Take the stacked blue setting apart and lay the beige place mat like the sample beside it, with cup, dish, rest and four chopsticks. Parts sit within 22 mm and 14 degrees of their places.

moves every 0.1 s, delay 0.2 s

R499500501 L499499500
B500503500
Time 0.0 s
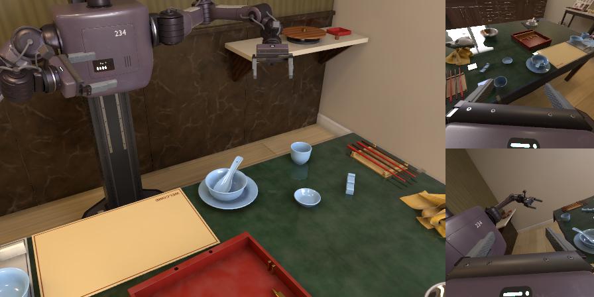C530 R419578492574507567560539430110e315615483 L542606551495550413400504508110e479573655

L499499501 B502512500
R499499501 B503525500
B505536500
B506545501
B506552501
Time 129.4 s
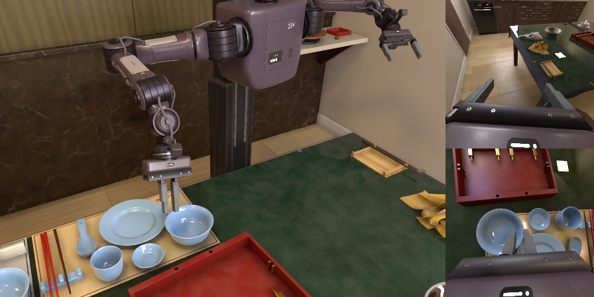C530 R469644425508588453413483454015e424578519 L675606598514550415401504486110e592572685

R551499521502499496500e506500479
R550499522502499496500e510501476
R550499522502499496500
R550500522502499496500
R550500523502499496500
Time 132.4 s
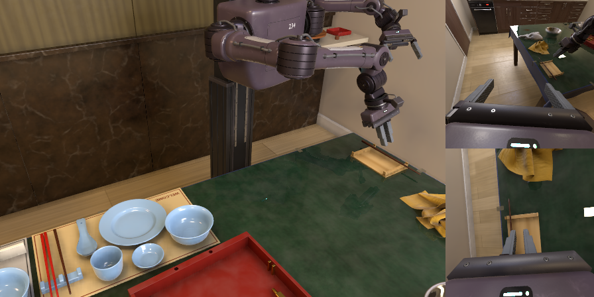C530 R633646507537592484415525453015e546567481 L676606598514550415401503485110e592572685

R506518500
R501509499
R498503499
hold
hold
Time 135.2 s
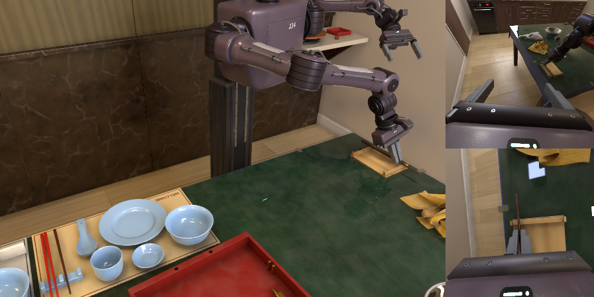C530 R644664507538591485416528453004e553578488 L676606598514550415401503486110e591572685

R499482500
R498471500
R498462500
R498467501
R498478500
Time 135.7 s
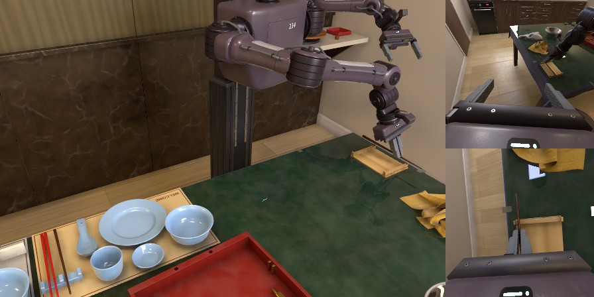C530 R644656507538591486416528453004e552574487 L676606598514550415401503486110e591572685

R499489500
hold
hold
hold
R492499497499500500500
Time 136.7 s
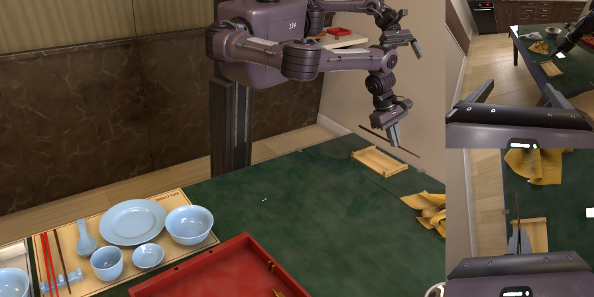C530 R635646503537591483416526453004e547569481 L676606598514550414401503486110e591572685

R451499476497500502500
R451499476497500502500
R451499476497501502500
R451500476496501502500
R451500476496500502500
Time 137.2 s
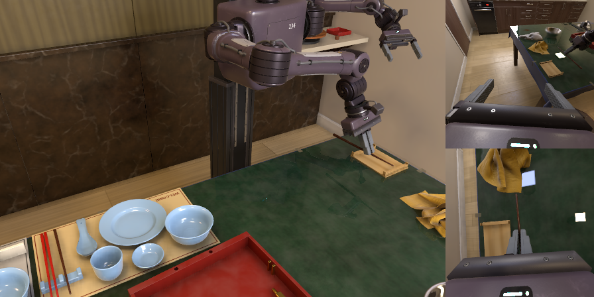C530 R609645490535591478415521451004e526566468 L676606598514550414401503486110e592573685

R451499476497500502500e453497491
R451499477497501502500e453496495
R451500477497501502500e450499498
R451500476497500502500e449503501
R451499476497500502500e446502506
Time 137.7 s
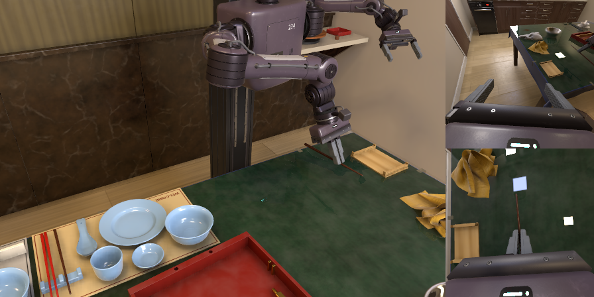C530 R582646477532590471414515451004e500565462 L676606598514550414401503486110e592573685

R450500477497501503500
R450499477497501503500
R450499477497500503500
R450500477497500503500
R450500477497501503500
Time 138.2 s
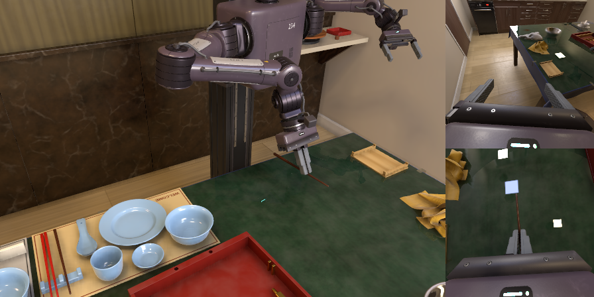C530 R555645464528590466413508451004e469567467 L676606598514550414401503486110e592572685

R451500477497501503500
R451499477497501503500
R450499478497501503500
R450500478498500503500e468512542
R450499477498500504500
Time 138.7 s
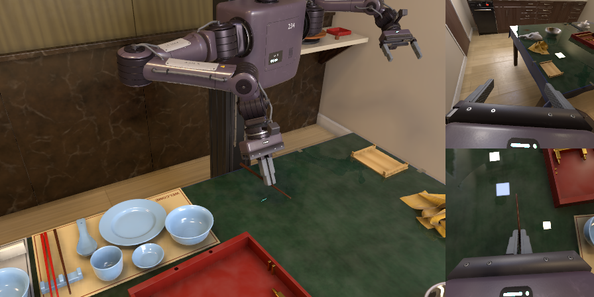C530 R528645451522589461413501451004e442573485 L676606598514550414401503486110e592572685

R451499478497501504500
R450500479497501504500
R450500479498500504500
R450499478498500504500e490506526
R450499478498501504500e492505522
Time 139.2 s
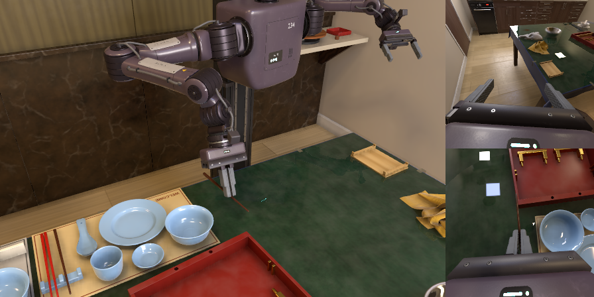C530 R500645439516589457412492452004e428578507 L676606598514550415401503486110e592572685

R450499479498501504500e495503518
R450499479498501504500e496502515
R450499479498501504500e497499511
R450499479499501505500e498497505
R450499480499501505500e499499503
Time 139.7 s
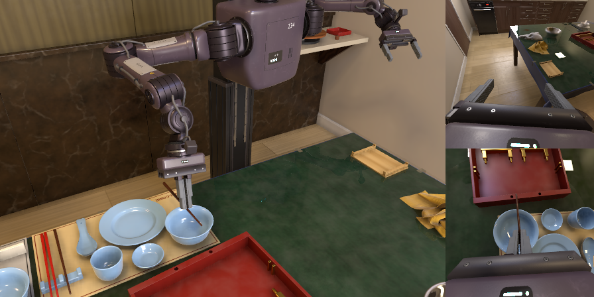C530 R472645427509588454413485454004e424580518 L676606598514550415401504486110e592572685

R450499479498501505500e499498502
R450499479499501504500e500498498
R451499480499501505500
R451499480499501505500
R450499480499501505500e503495488
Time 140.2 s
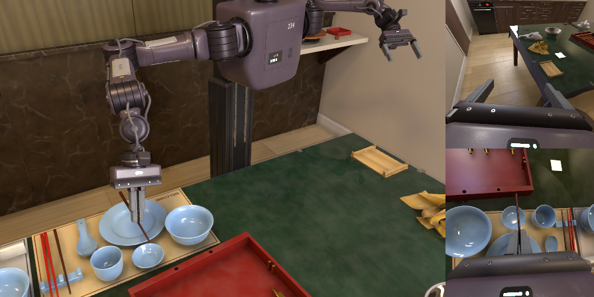C530 R444645415501588452414477455004e424579519 L675606598514550415401504486110e592572685

R450499480500501505500e504496486
R451500481500501505500e506496482
R455503482500501505500e507497481
R465515486
R478528492499500502500
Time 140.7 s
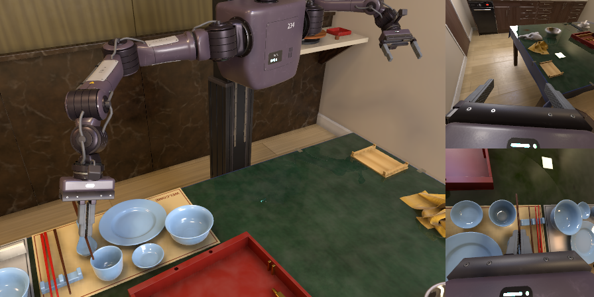C530 R417645404492587452416469456004e426576512 L675605597514550415401504486110e592572685

R490533497499500502500
R498533500
R501524501
R501514501500500500510
R500506502500500500508
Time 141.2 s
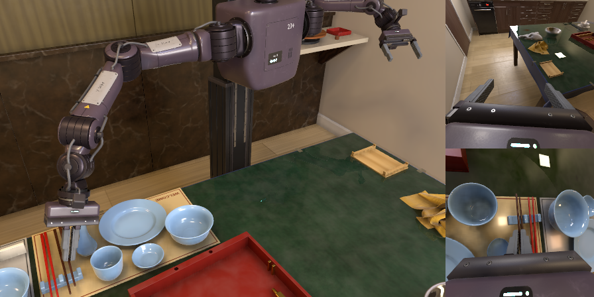C530 R408661400489587452417466457004e429576504 L675606597514550415401504486110e592572685

hold
hold
hold
hold
hold
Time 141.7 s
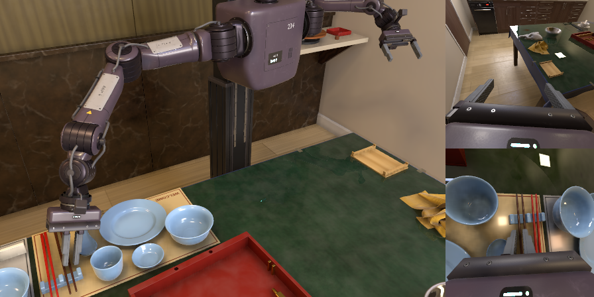C530 R408663401489587452417466457012e429576503 L675606597514550415401504486110e592572685

hold
hold
hold
R502499501
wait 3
R501494504
R501487507e495501512
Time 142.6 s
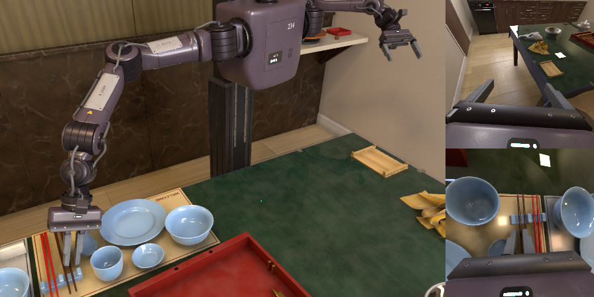C530 R409663401489587452417466457012e429576503 L675606597514550415401504486110e592572685

R501476508e494501514
R501465507e494498514 Le500501500
R502458506500500499500e495496512
R503455507501500499540
R507457514502500497540
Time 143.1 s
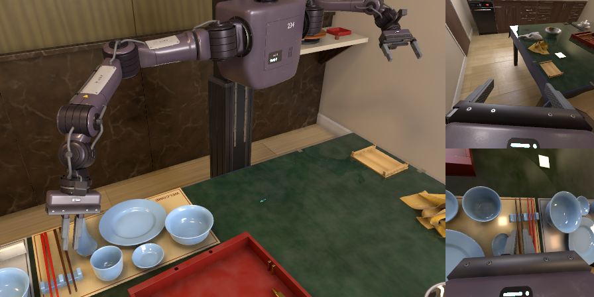C530 R409651404489587452417466457012e427576509 L675606597514550415401504485110e592572685

R510462524503500495540
R514466531504500493540
R516470535505500492531e495490519 Le500500501
R516474534505501492500e496483520
R514477531505501493500e497479519
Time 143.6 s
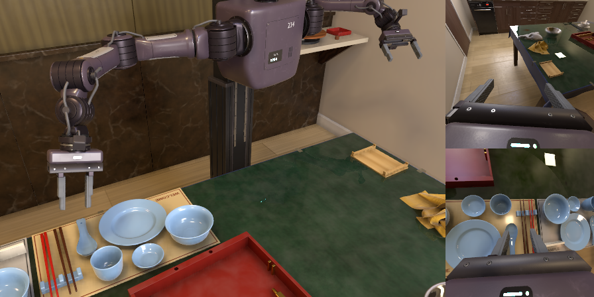C530 R415630415497590456414475455051e424573517 L675606597514550415401504485110e592572685

R511483522504500495500e499482512
R507490513502500497500e500488507
R504496506501500498500
hold
hold
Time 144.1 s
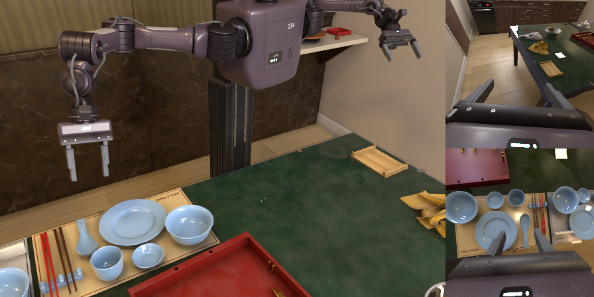C530 R420620427505592461412486455060e422564526 L675606598514550415401504485110e592572685

hold
hold
hold
hold
hold
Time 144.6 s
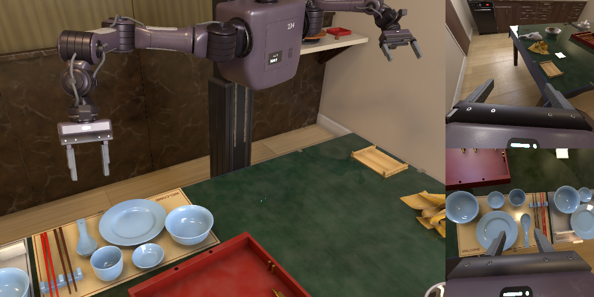C530 R421620427505592462412486455060e422564526 L675606598514550415401504486110e592572685

hold
hold
hold
hold
hold
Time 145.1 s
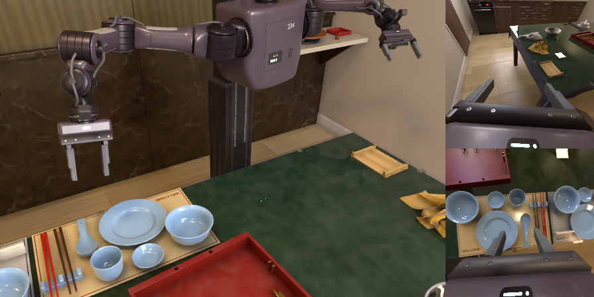C530 R421620427505592462412486455060e422564526 L675606598514550415401504486110e592572685

done
